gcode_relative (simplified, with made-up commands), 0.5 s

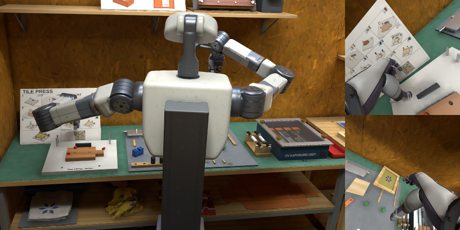R 612 -125 405, 0 0 -100, 100 0 0, 96, tips 15 -12 123, 21 106 124, 4 106 125, -13 107 122, -28 104 102. L 567 558 102, 1 1 -100, -99 -14 -1, 47, tips 15 -4 124, 15 -87 123, 6 -44 75, -10 -40 66, -21 -39 59. Base. Camera -1159 13 869, 93 3 -36, 4 -100 4

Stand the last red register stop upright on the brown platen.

T2 G91 G1 X-21.0 Y-51.0 Z-7.0 A-0.2 B0.3 C20.0 S17.0
T2 M100 (thumb) 2.0 -19.6 -14.1
T2 M100 (index) 2.0 15.8 -10.2
